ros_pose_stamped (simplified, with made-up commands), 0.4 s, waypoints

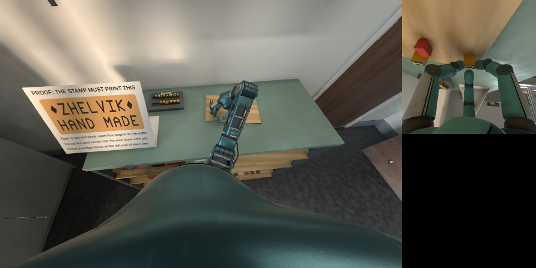R 537 -126 39, 4 51 -86, -90 39 18, 13, tips 0 -18 152, 17 10 152, -5 3 146. Base. Camera 97 -7 599, 50 -5 -86, -11 -99 0
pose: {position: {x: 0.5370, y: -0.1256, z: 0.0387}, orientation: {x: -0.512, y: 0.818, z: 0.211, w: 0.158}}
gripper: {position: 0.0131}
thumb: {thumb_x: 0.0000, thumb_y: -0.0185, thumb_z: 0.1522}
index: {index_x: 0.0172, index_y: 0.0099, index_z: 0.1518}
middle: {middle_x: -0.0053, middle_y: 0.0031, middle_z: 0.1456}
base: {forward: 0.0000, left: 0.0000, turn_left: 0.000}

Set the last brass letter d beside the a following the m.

pose: {position: {x: 0.5393, y: -0.1203, z: 0.0699}, orientation: {x: -0.509, y: 0.820, z: 0.207, w: 0.163}}
gripper: {position: 0.0000}
thumb: {thumb_x: 0.0000, thumb_y: -0.0081, thumb_z: 0.1475}
index: {index_x: 0.0045, index_y: 0.0021, index_z: 0.1456}
middle: {middle_x: -0.0052, middle_y: 0.0034, middle_z: 0.1457}
